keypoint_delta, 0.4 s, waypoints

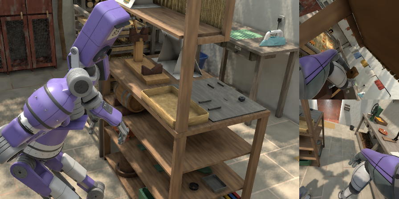R -113 605 959, -17 97 19, 98 17 2, 80, tips 15 -1 124, 21 95 125, 4 94 125, -12 95 122. L -88 524 2260, 92 -8 39, 39 0 -92, 9, tips 16 -30 124, 15 -66 126, 7 -44 67, -10 -42 60. Base. Camera 864, 2 44 90, 100 -5 0

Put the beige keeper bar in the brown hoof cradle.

R500500500500501499500501499t500500500i500500500m500500500r500500500 L476514490497530509504530491t500496499i501506499m500500500r500500499 B500500500
